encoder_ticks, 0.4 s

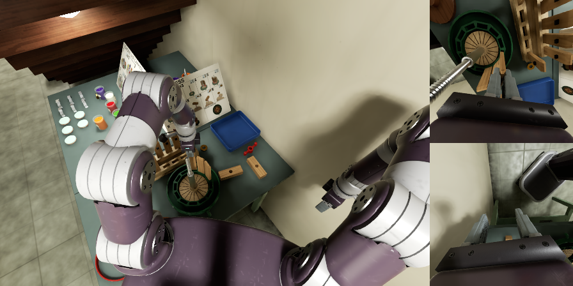R joints 29 34 30 108 0 8 -80, 339 -342 216, 0 0 -100, -78 63 0, 60. L joints 2 25 48 81 0 26 -78, 443 200 236, 0 0 -100, 97 24 0, 11. Torso joints 888. Base. Camera 14 13 973, 55 11 -82, 19 -98 0
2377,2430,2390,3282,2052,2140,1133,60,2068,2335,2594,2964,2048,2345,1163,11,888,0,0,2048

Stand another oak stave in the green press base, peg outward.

2377,2430,2390,3282,2052,2140,1134,60,2071,2352,2597,2954,2048,2336,1162,0,888,0,0,2048
